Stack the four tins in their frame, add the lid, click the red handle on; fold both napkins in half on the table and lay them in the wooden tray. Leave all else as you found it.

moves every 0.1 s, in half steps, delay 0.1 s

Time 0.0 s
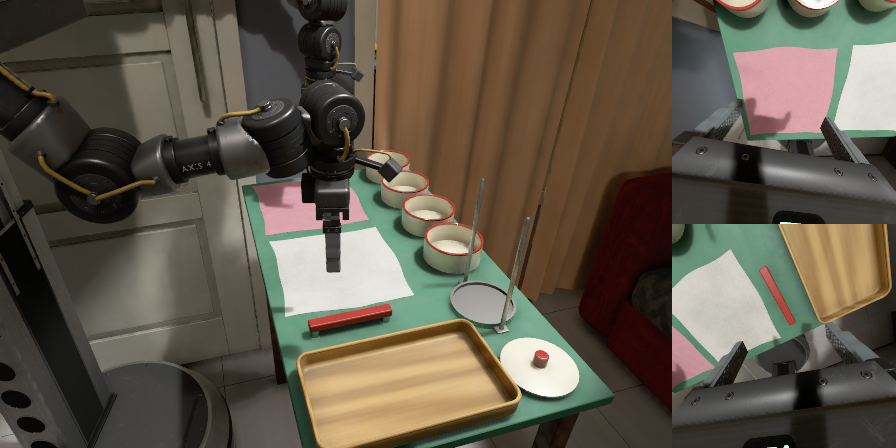C533 R501609405500600500501500400110e427569392 L493611522500600500501500400110e450517557

hold
R503498500498500499500
R514490501498498493500
R533478502493496482500
R554464505488494472500
R572448510486490462500
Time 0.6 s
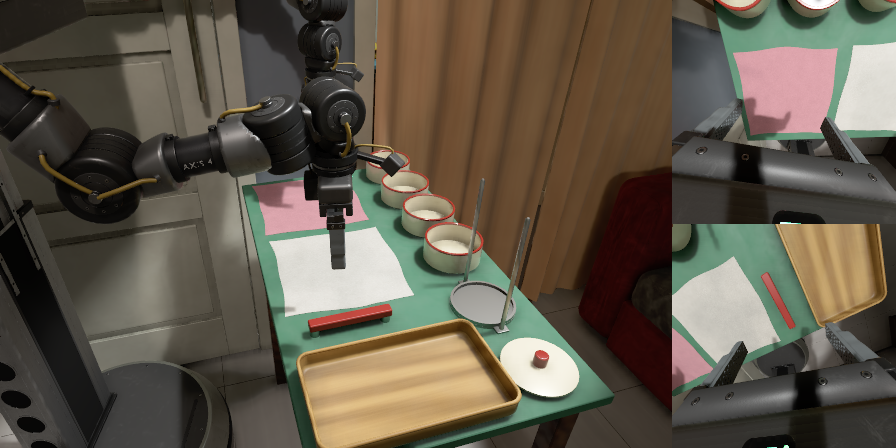C533 R504607406505600498502498400110e428569391 L493611522500600500501500400110e450517557

R582436520486484455500
R584428534486480448500
R576428548487474446500
R562432560491468449500e539468444
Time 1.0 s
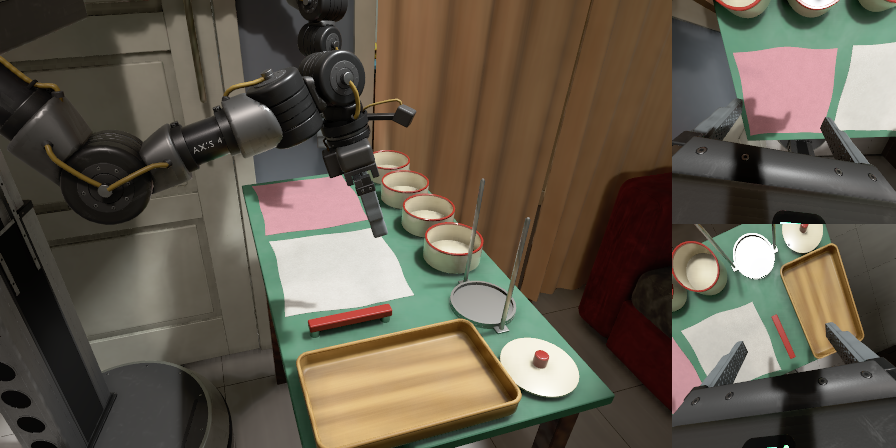C533 R520595410535593490509486401110e434565383 L493611522500600500501500400110e450517557

R545446567494464454500e538464441
R522466568496460462500e536462437
R499492566496458472500e529464440
R480512555497458483500e525464442
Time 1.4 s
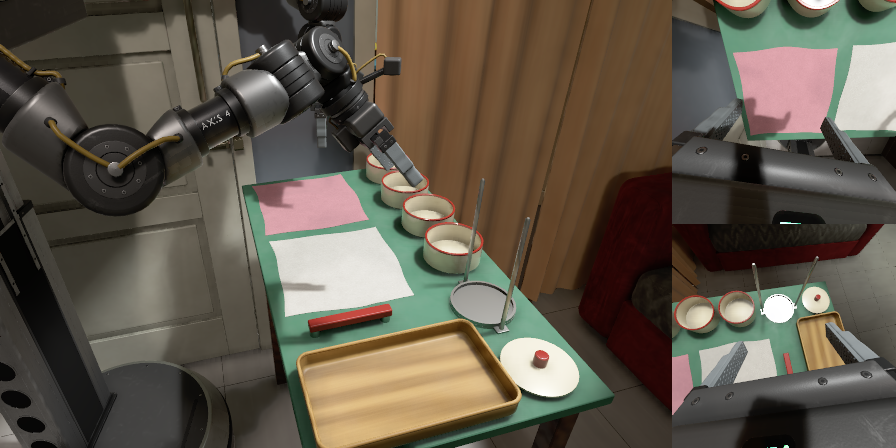C533 R529584422564576496526474407110e441558372 L493611522500600500501500400110e450517557

R468530541499462492500e519468447
R461540523498468499500e514470451
R459544512498474503500e511474458
R463540503497480508500e508478469
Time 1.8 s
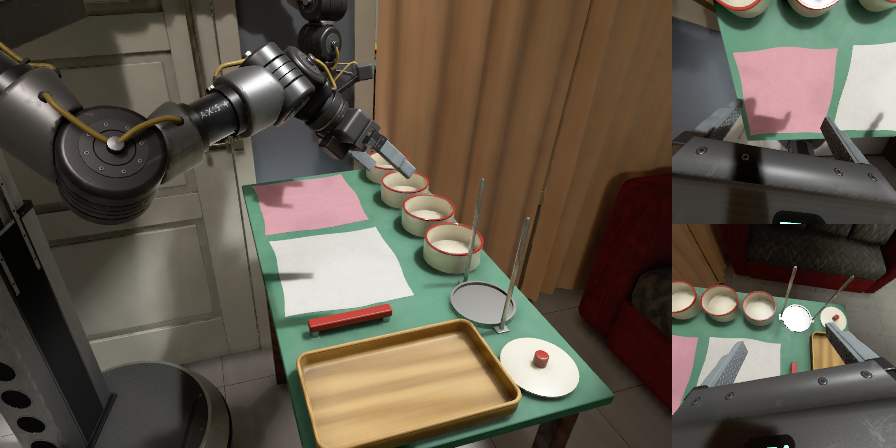C533 R524589431570571512546469417110e446551361 L493611522500600500501500400110e450517557

R474530498498486506500e505486479
R485516497498492503500e502492487
hold
hold
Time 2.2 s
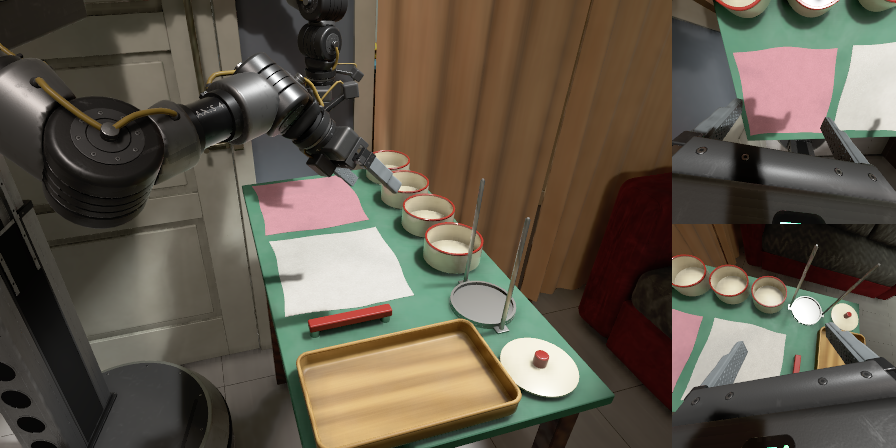C533 R518595431566573518555469423110e447548356 L493611522500600500501500400110e450517556

hold
R499500502
R496494509502496501500e506494499
R492484524504490501500e516480499
R485472544507482500500e527464497
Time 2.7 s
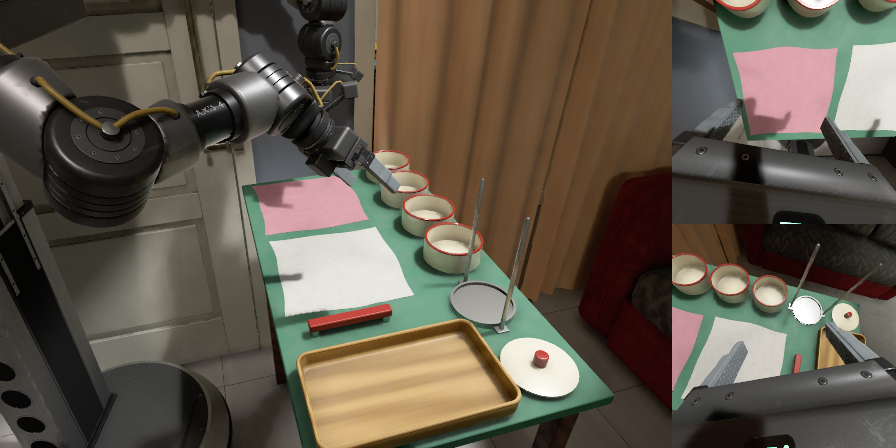C533 R518595432565574519556470423110e447548356 L493611522500600500501500400110e450517556

R471466556510474503500e535446496
R455466559510468507500e542430494
R437470548505464514500e545414493
R422480529498464523500e546402494
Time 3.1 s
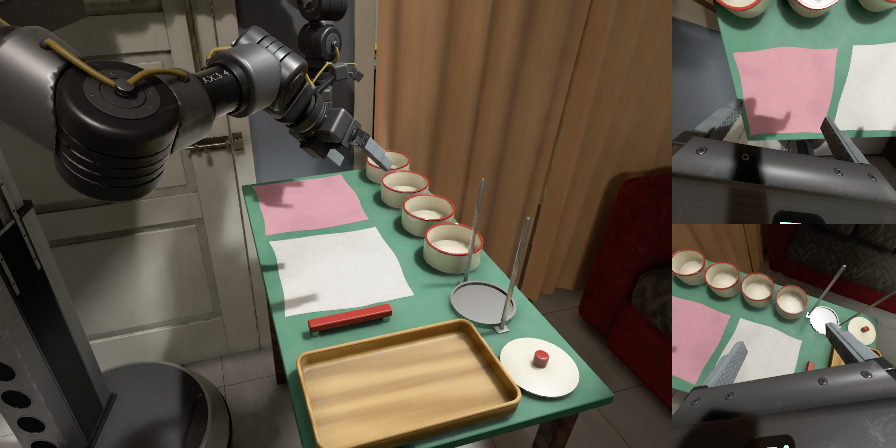C533 R513589442560573533569475432110e454538355 L493611522500600500501500400110e450517557

R411492497491466533500e543390492
R406504459482474539500e539380491
R406510421472484542500e529382487
R413508389466494542500e520384490
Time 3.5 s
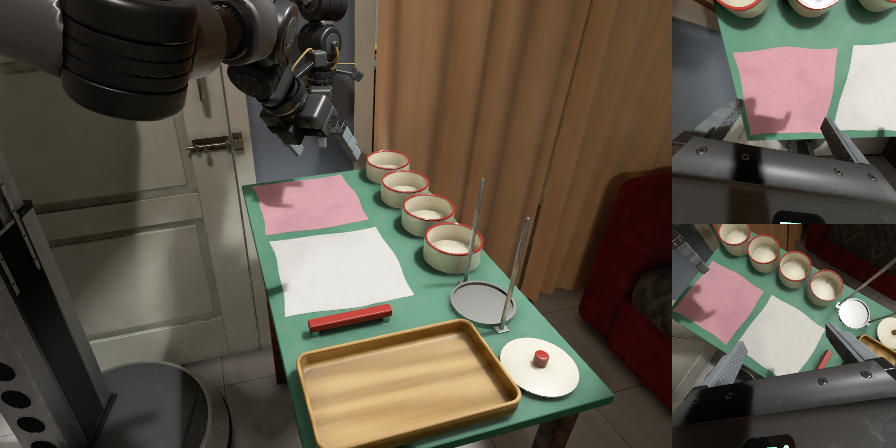C533 R496587443536584540586487450110e462517354 L493611522500600500501500400110e450517557

R421502371462504542500e513388489
R435492366460510538500e508394493
R446486374462514532500e502412494
R458482395468516524500e498434499
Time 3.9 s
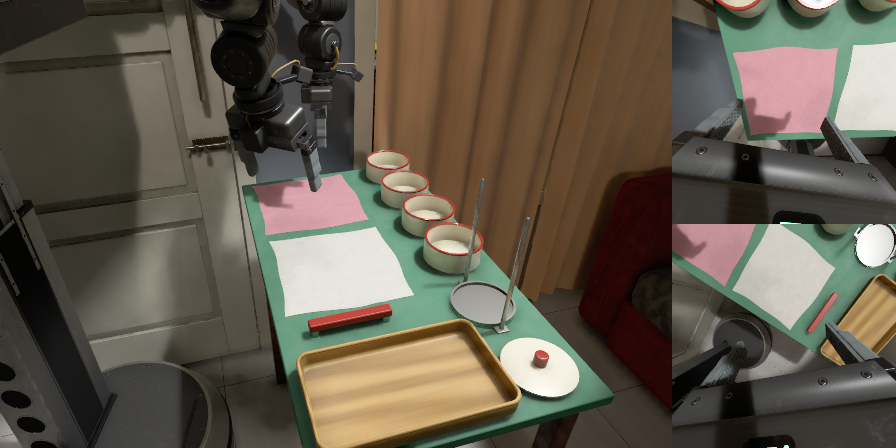C533 R480587419511598518587499451110e465495351 L493611522500600500501500400110e450517557

R471484422477514515500e497454500
R483490455486508509500
R494496481
hold
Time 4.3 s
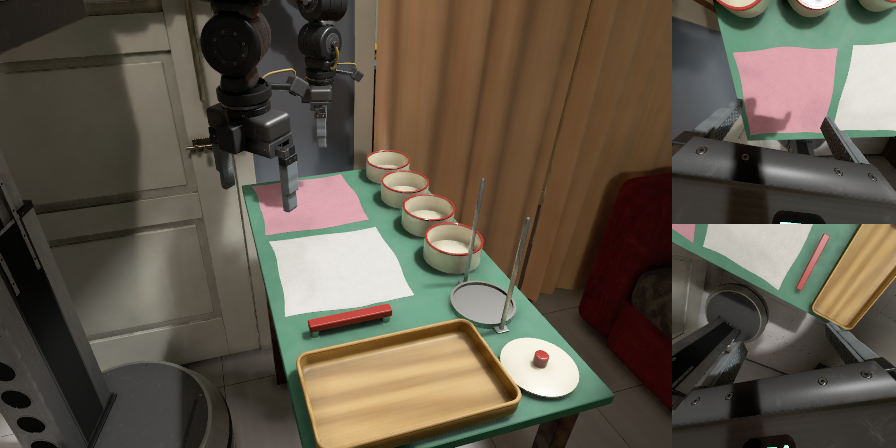C533 R474584402501600501582500443110e464485350 L493611522500600500501500400110e450517557

hold
hold
hold
B505500497
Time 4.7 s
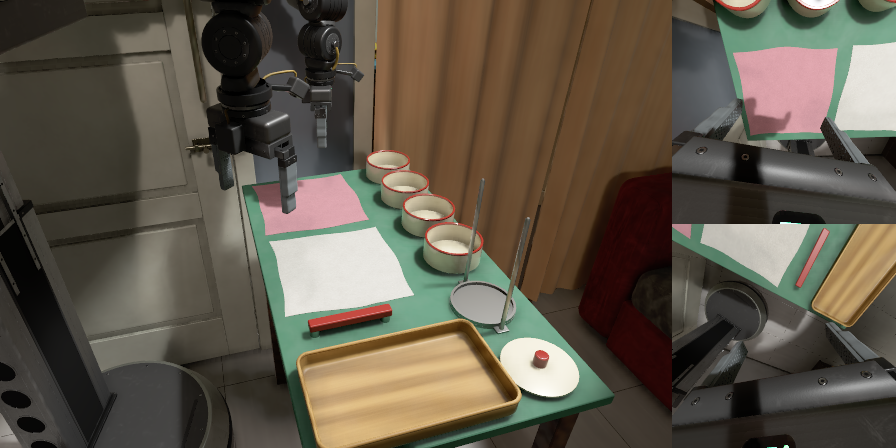C533 R474584402500600500582500443110e464485350 L493611522500600500501500400110e450517556

B517500489
B532499479
R510504497 L510504497 B544499471
B552498466
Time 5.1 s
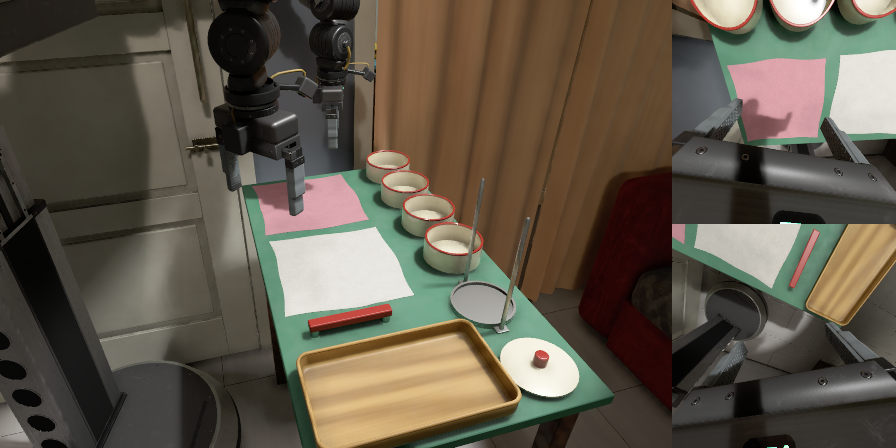C533 R479583398501600500580499440110e468485347 L503610517501600500497500400110e460517554

L509504494 B556498464
B554498465
B547499471
B536499477
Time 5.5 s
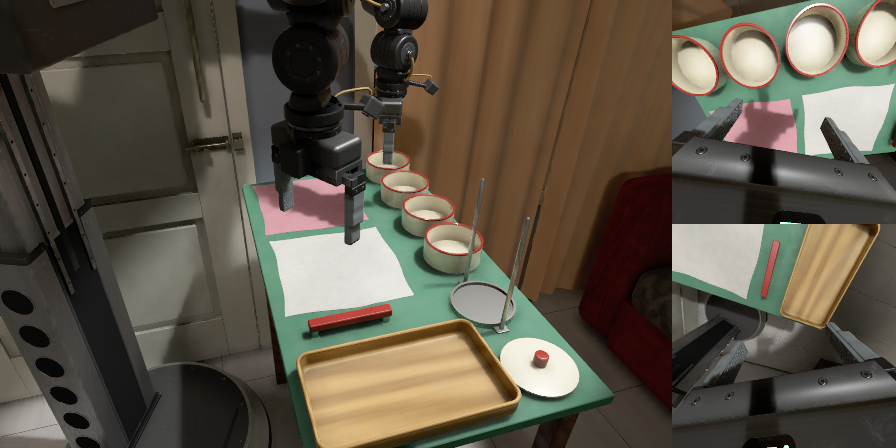C533 R499585384500600500574500432110e480485335 L534612500500600500487500401110e492517542

B521500486
L494496505
R492496504
hold
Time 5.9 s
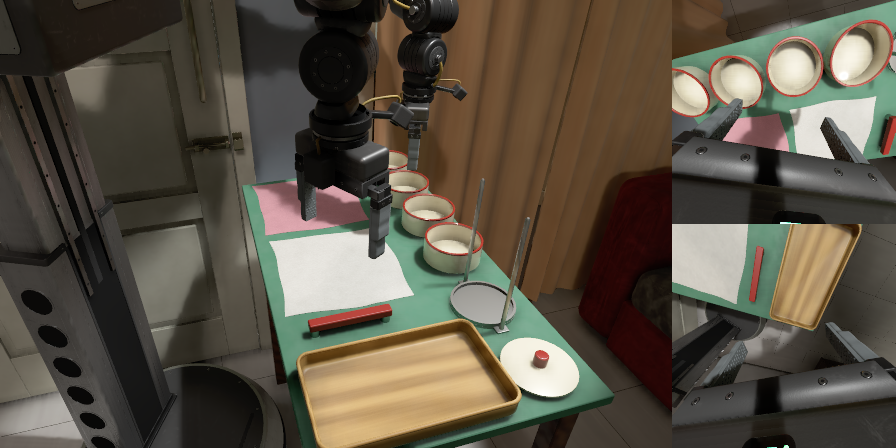C533 R504585379500600500571501430110e485485329 L544612494499600500484500401110e507517535

hold
hold
L504504498
hold
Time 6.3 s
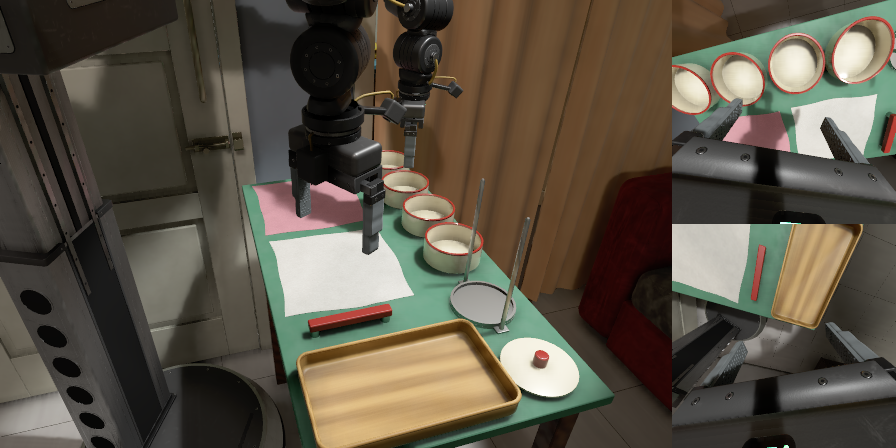C533 R503584379500600500571500430110e485485330 L542611494500600500484500401110e506517536

hold
hold
hold
hold
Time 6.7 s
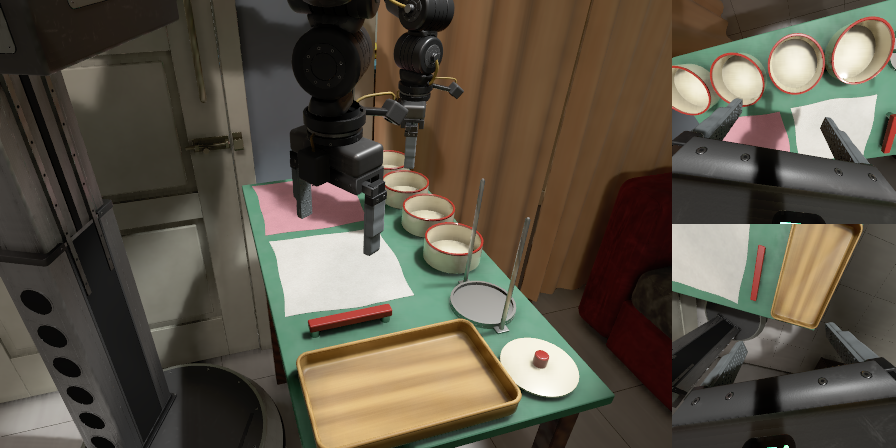C533 R503584379500600500571500430110e485485330 L542611495500600500484500401110e507517536

L501504491498502499500
L501514476496504495500
L497528450491508491500
L490542423486512485500e488552486
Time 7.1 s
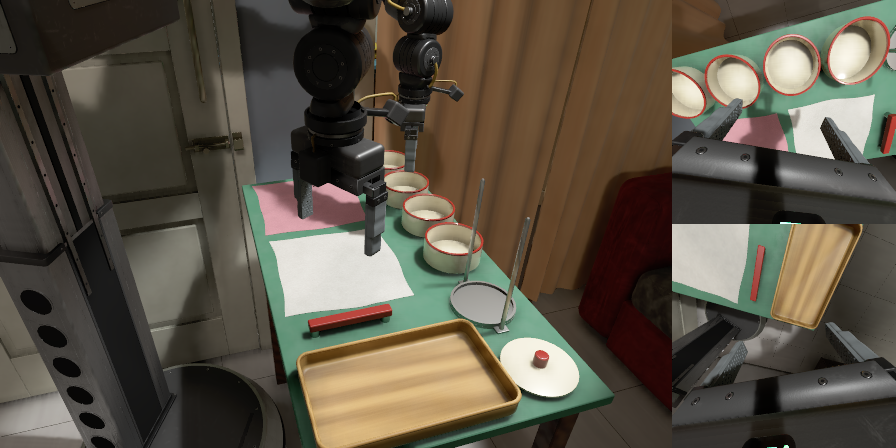C533 R503584379500600500571500430110e485485330 L543613491502600498482499402110e506518535

L485550395481514479500e479570485
L479552376476510475500e470584483
L474548359473506473500e461592479
L467538359471500472500e451600479
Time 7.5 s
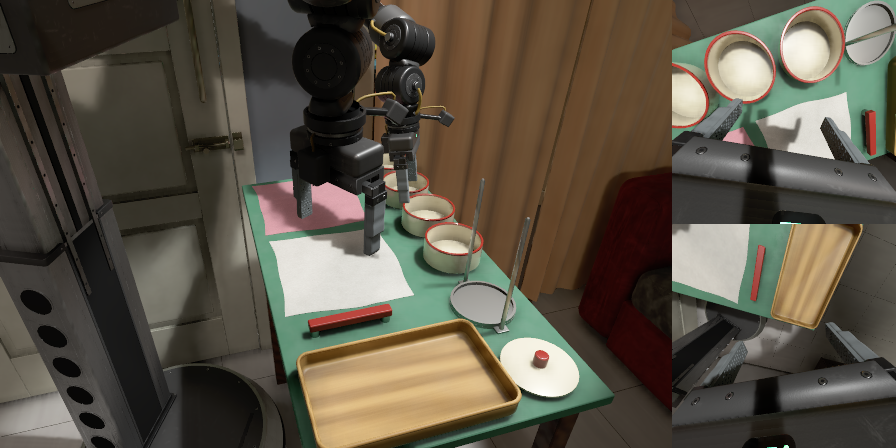C533 R503584379500600500571500430110e485485330 L539623470515598484473489404110e503530532

L460526364471492472500e439604478
L459514383474480474500e430604481
L457504406477472478500e420600481
L457500434480466483500e415594485
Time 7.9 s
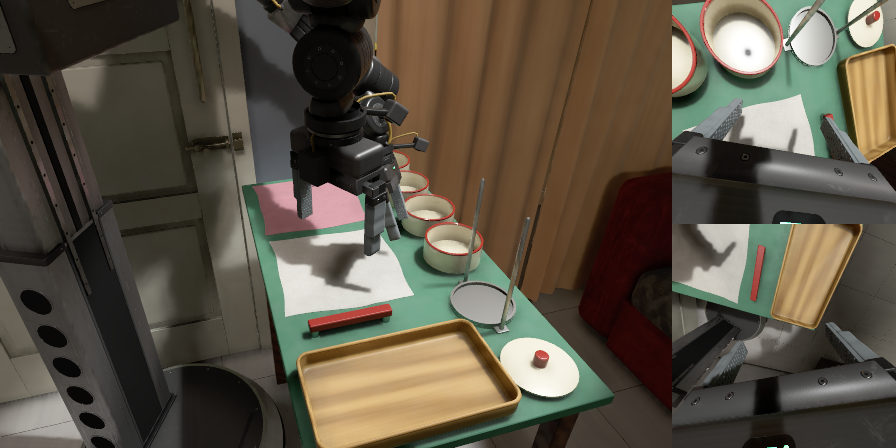C533 R503584379500600500571500430110e485485330 L532628444534589470478476405110e492550527

L458498462485462489500e413582486
L459500485491460496500e418570487
L463502500494464501500e424556489
L466504510498470503500e437542491
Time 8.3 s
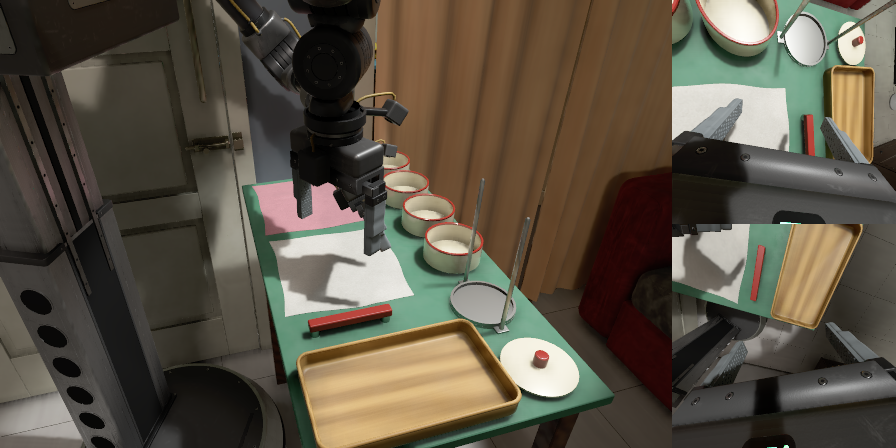C533 R503584379500600500571500430110e485485330 L523628437546584473501469405110e475567524

L473504513499476504500e453528493
L481504509500484503500e472516494
hold
hold
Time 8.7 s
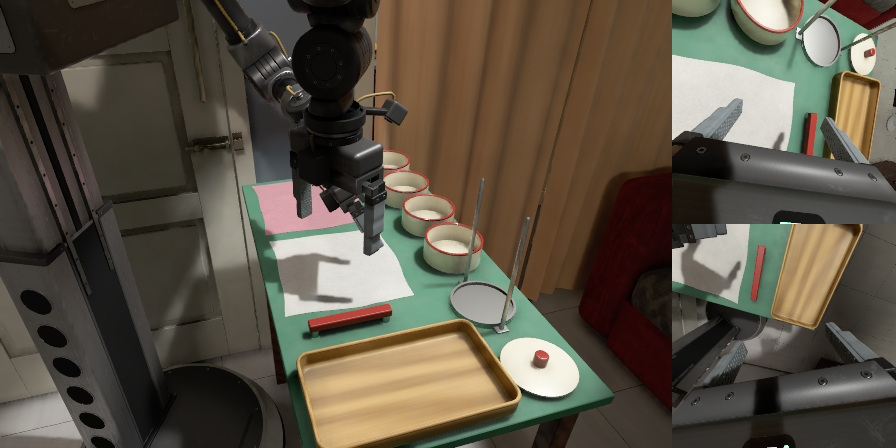C533 R503584379500600500571500430110e485485330 L519629439548586479515469406110e465573522

hold
hold
hold
L496498499500496500500
L484494501498488503500e478514493
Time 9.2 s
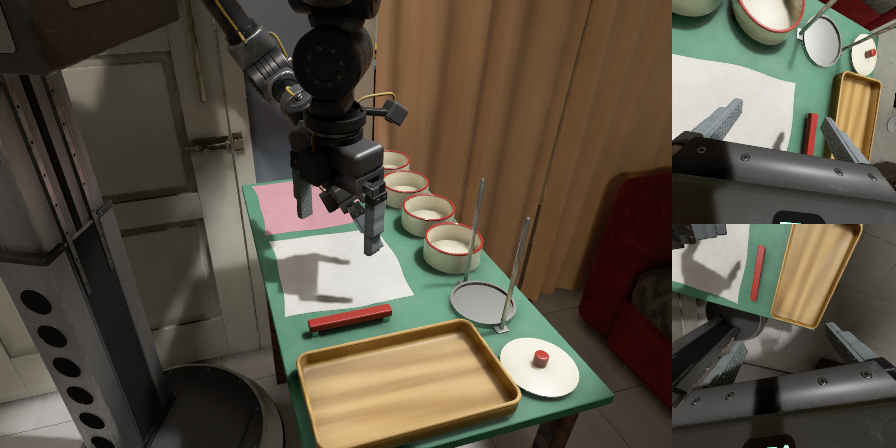C533 R503584379500600500571500430110e485485330 L519629439548585479515469406110e465573522

L466492505496474509500e451528486
L444490516495458516500e422538478
L418492527496446526500e404542472
L393496541496440536500e391538470
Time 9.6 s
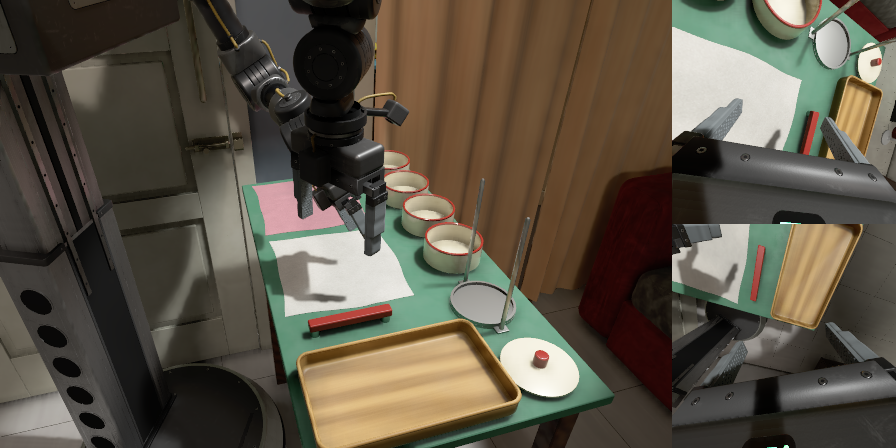C533 R503584379500600500571500430110e485485330 L513627441546588485533468411110e456578519

L382500550498438543500
L377504549499444546500
L392502540499456542500
L424500526499472532500e443508486
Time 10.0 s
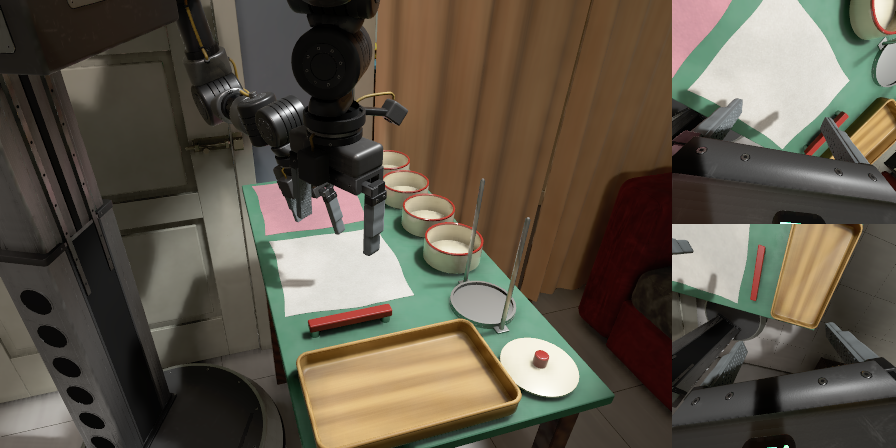C533 R503584379500600500571500430110e485485330 L490627449523597497572481433110e434585514

L461500513500486517500
hold
hold
hold
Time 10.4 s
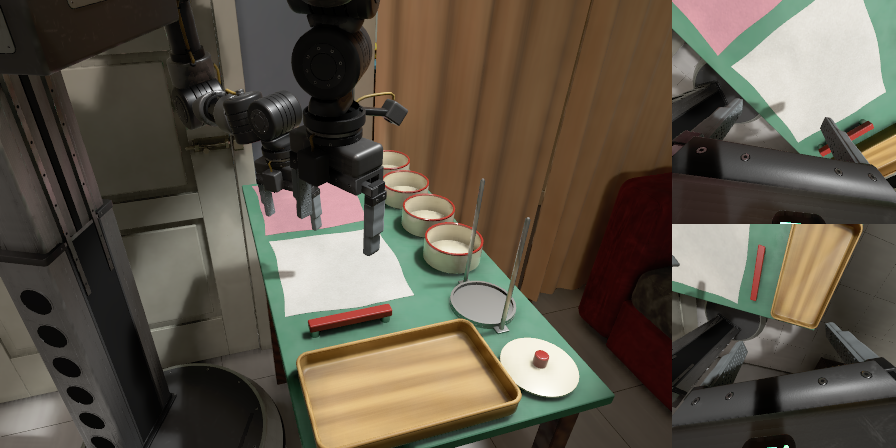C533 R503584379500600500571500430110e485485330 L480627453508600498582492444110e426586512

hold
B500500501
B501500506
B502500514
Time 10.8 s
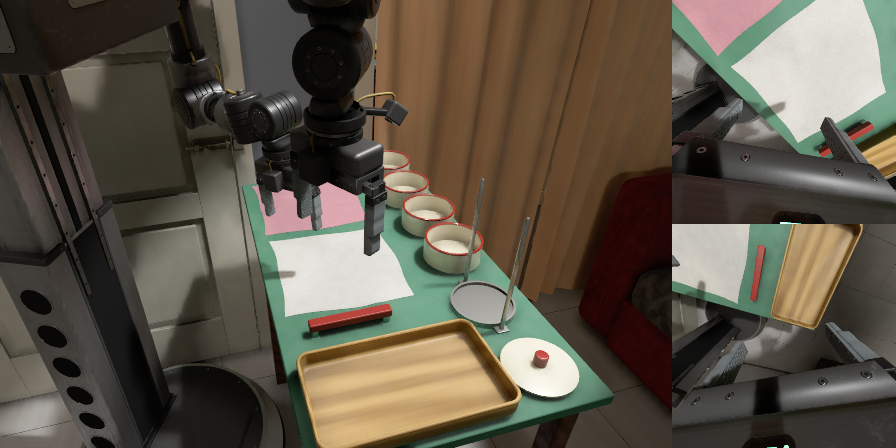C533 R503584379500600500572500430110e485485330 L480627453509600499582492444110e426586512

L500500500 B503500525
B504500534
R502500504 L500498503 B505500543
B506500551
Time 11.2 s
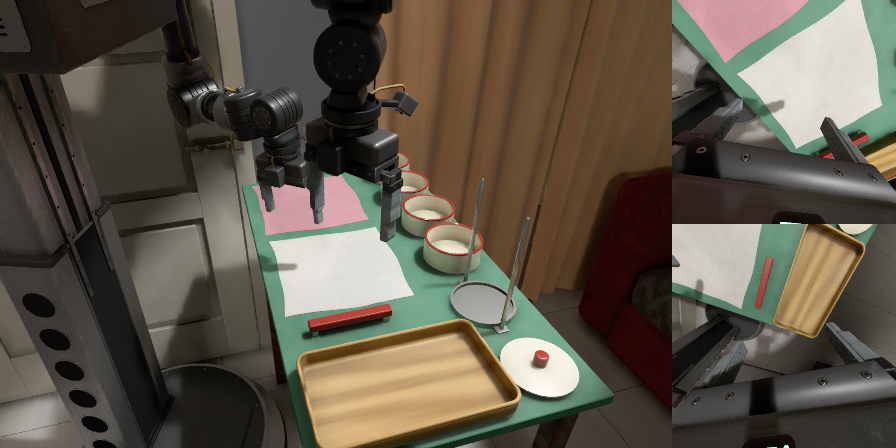C533 R509584388500600500577500436110e492485335 L480627459509600499586492450110e423586514

B507500559
L499500502500498500500 B508500565
R500500503 B508501571
B509501576
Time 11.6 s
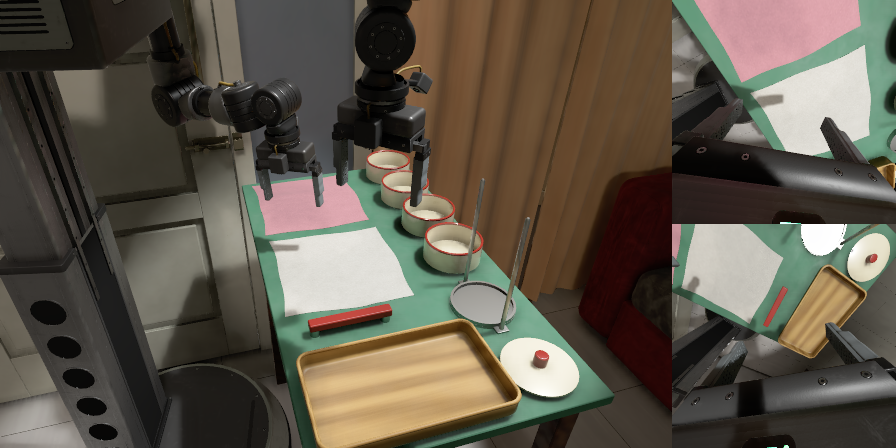C533 R519584408500600500587500450110e511485353 L479627474509600501594492466110e414586517

B509501580
R499498502 B510501583
B509501585
B510501585
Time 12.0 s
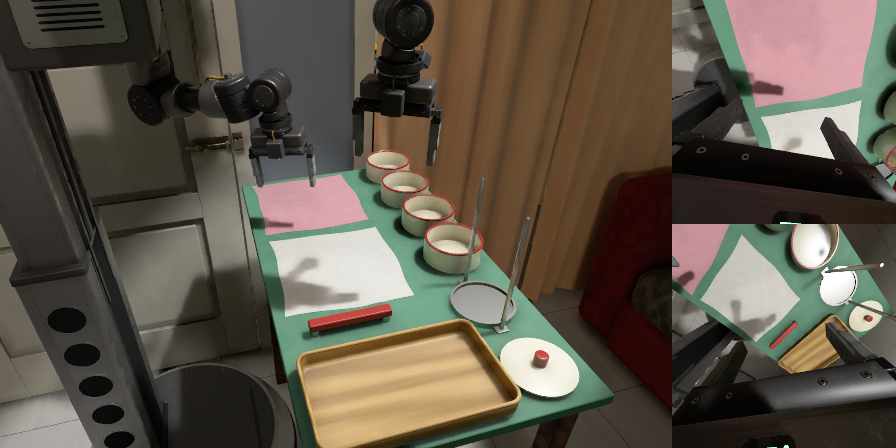C533 R527584438500600500596500472110e532485382 L473627492508600503599492489110e399586520

B510501585
B510501586
B509501583
L499500502 B509501578
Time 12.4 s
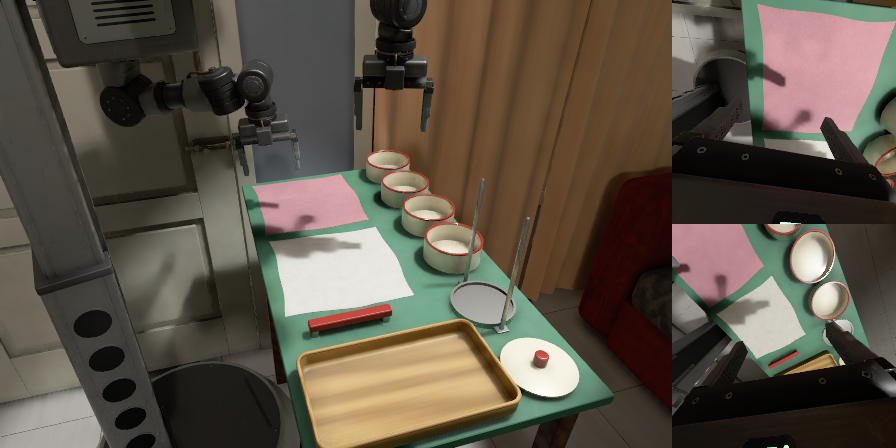C533 R528584471500600500600500496110e546485417 L462627510507600505599492514110e384586518

B509501574
B508501568
B507501563
L501500498 B506501554
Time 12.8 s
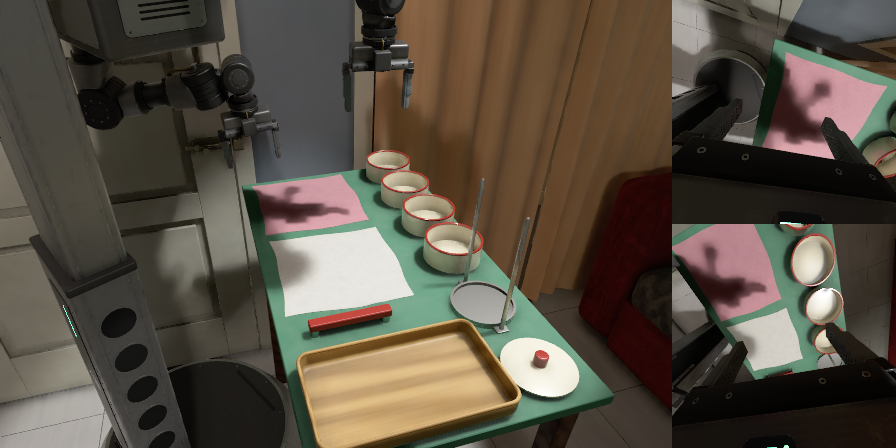C533 R522584498500600500599500516110e551485450 L449627522506600506594492534110e371586514

B505501548
R500500497 B504501538
B503501530
B502501520
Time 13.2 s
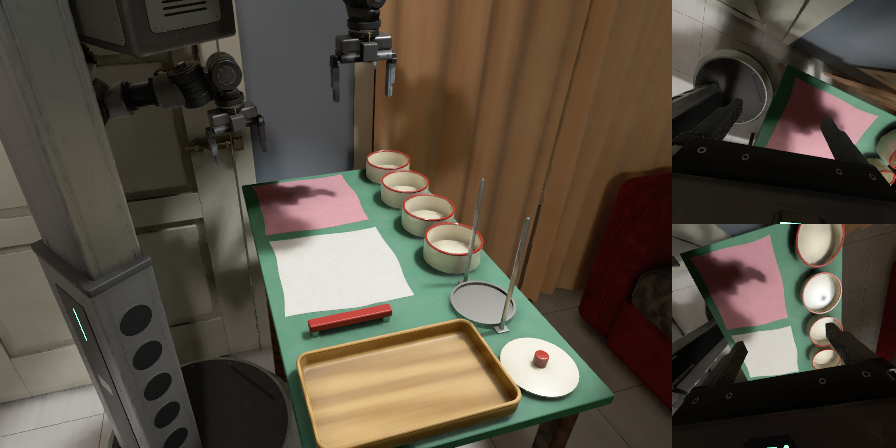C533 R516584513500600500596500529110e551485472 L440627528505600507589492546110e363586510

R502500497 L501500498 B501501511
R502500497 L501500498500502500500
hold
L501500498
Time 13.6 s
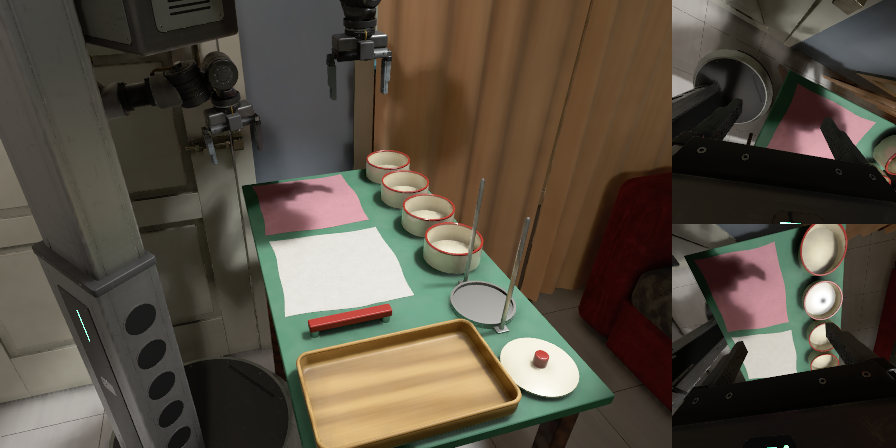C533 R514584516500600500595500532110e550485477 L439627529505600507588492547110e362586509

hold
hold
R500502503500498500460
R507520510500490500460
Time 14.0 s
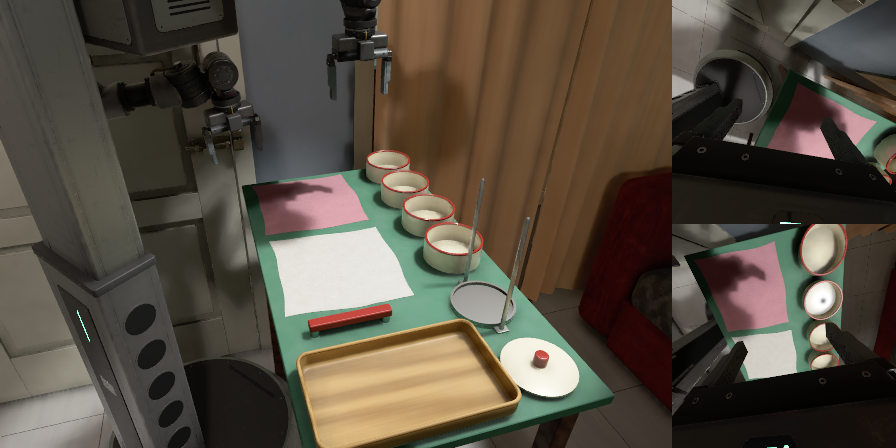C533 R514584516500600500595500532110e550485477 L439627529505600507588492547110e362586508

R515542521500480500460
R522566534500470500460
R525580543500464500460
R527588547500460500460
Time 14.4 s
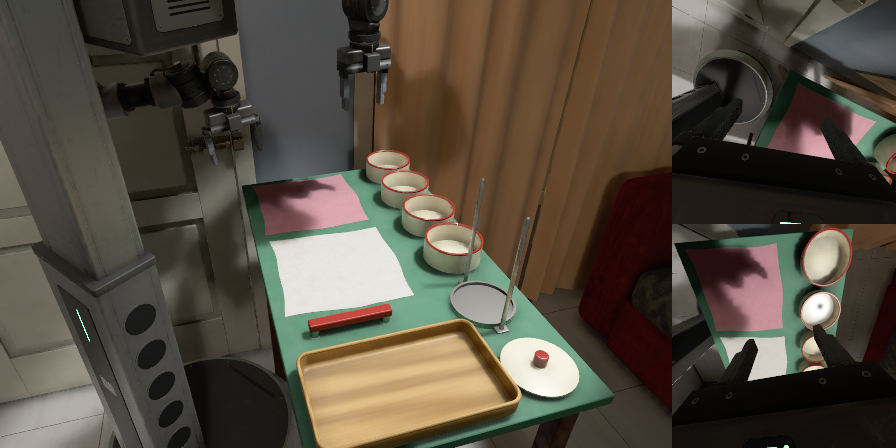C533 R518594521500600500589500546071e549490479 L439627529505600507588492547110e362586508

R529588546501458498472e469550532
R529586546501458498500e462550534
R529586546503458500500
R529586546502460501500e459570525
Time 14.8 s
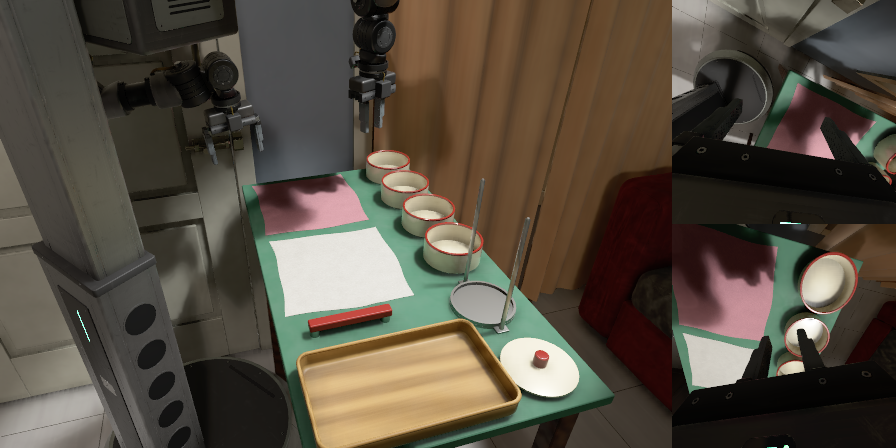C533 R523611530500600499572501569036e543501486 L439627529505600507588492547110e362585508

R528584543500462500500e453574523
R521568535501470498500e457566521
R514552525501478498500e463554513
R508544516501486498500
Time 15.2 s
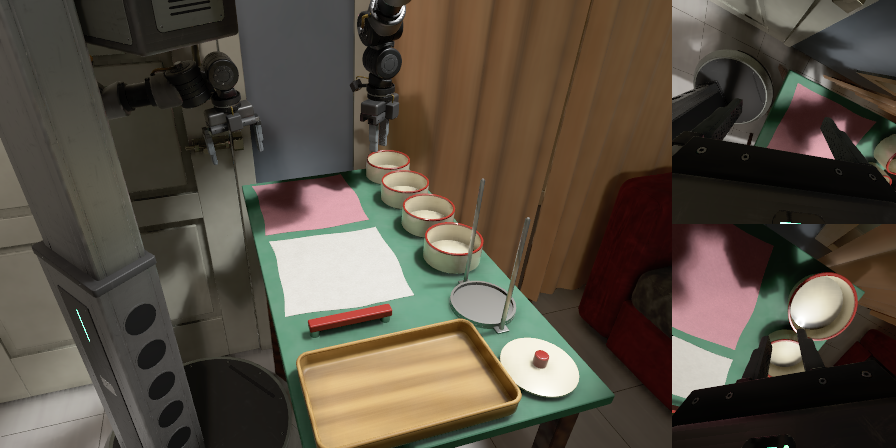C533 R528627538500600500554501584036e534515491 L439627529505600507588492547110e362586508

R504538508
R502524504
hold
hold
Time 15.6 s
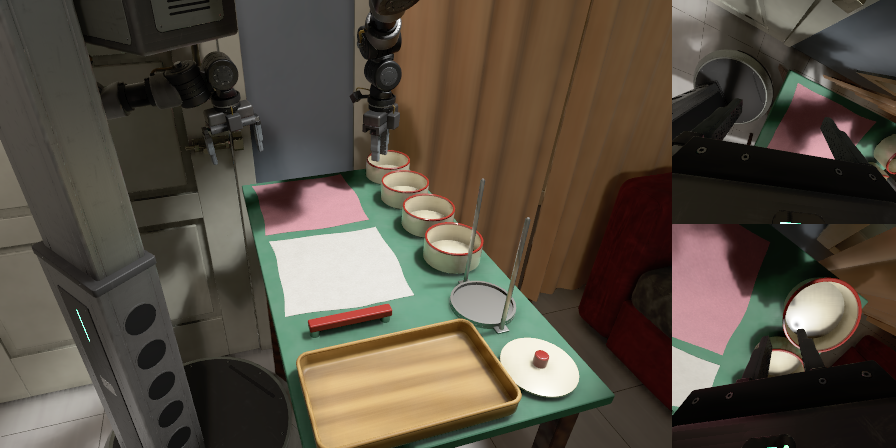C533 R529633540500600500550500587036e528522493 L439627529505600507588492547110e362586508

R500500500500498500500
hold
hold
R500522503
R501542506
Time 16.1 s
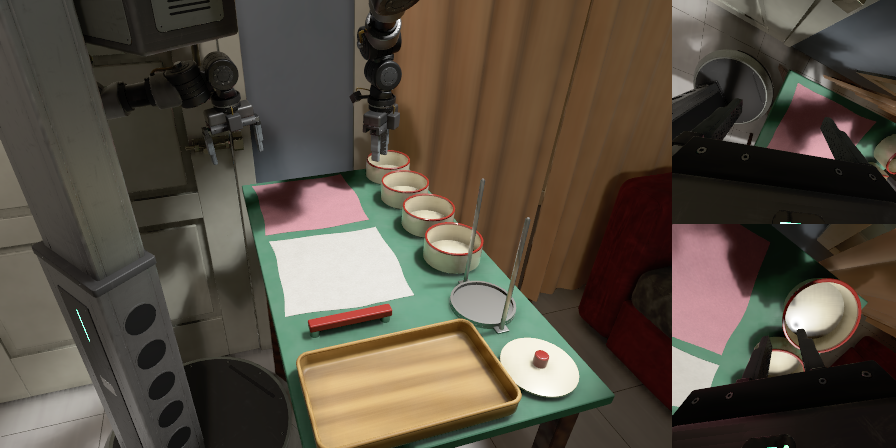C533 R529633540500600500549500587036e528523493 L439627529505600507588492547110e362586508

R499552504
R499544504e457554498
R499538502e458550496
R501536498500502500464e454544499
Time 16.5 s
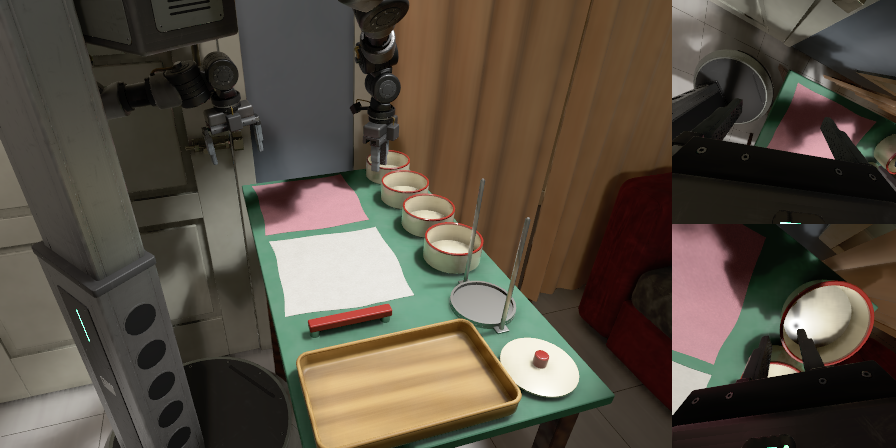C533 R529642541500600500549500587036e520532494 L439627529505600507588492547110e362586508

R501534498e446540505
R500530500e444538506
Re462526502
hold
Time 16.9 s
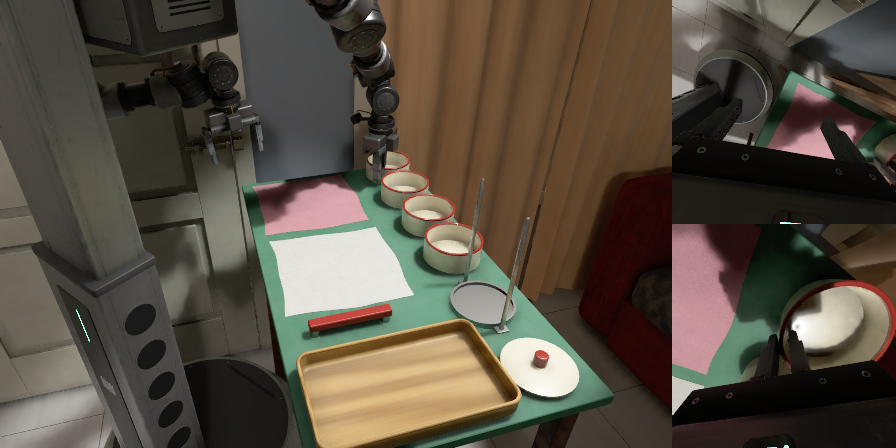C533 R529649540500600499550501587007e510540495 L439627529505600507588492547110e362586508

R500504500
hold
hold
hold
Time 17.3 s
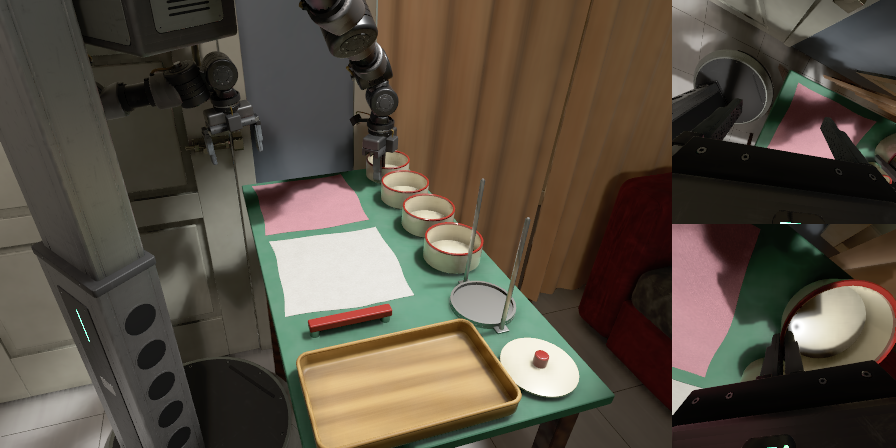C533 R529649541500600500550500587005e507542495 L439627529505600507588492547110e362586508

hold
R500486497
R501464498
R503434502
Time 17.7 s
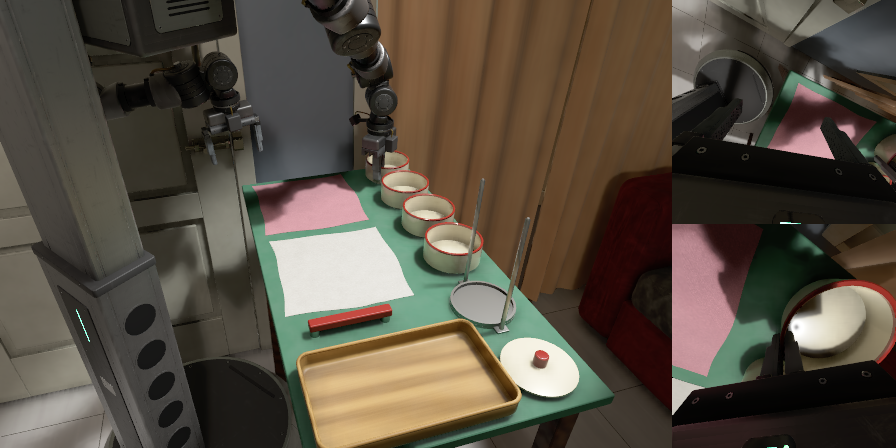C533 R529648540500600500550500587005e509541495 L439627529505600507588492547110e362586508

R502418501
R500424500
R498444499
R497470500
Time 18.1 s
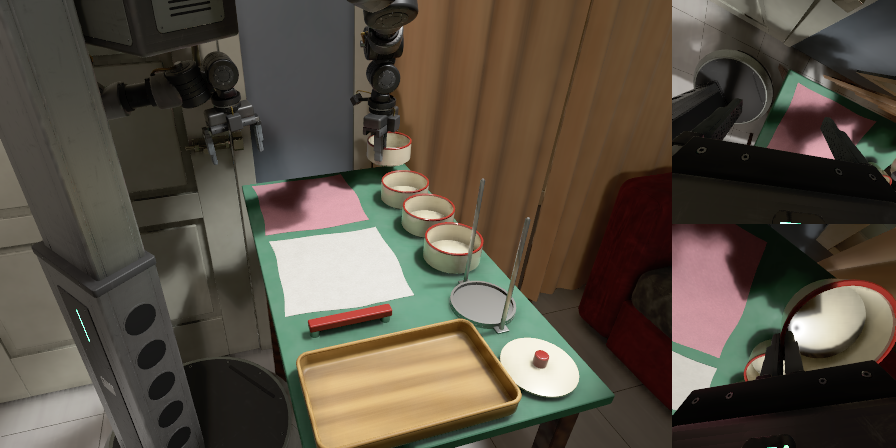C533 R529634540500600500550500587005e526529491 L439627529505600507588492547110e362586508

R500488503
hold
hold
hold
